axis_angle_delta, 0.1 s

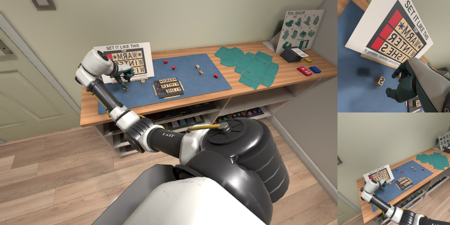R 572 -308 60, -23 -16 -96, 57 -82 0, 17, tips 15 25 125, 15 69 125, 6 44 74, -10 41 66, -22 39 59. Base. Head -47 52. Camera 92 -57 567, 33 -45 -83, -73 -68 7

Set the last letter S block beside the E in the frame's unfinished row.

position: 1.2 0.9 -0.4; rotation: 0.35 -0.59 -0.72 2.3; gripper: 1.7; index: 0.0 -0.1 0.0; middle: 0.0 0.0 0.1; ring: 0.0 0.0 0.0; little: 0.0 0.0 0.0
base: 0.0 0.0 0.0
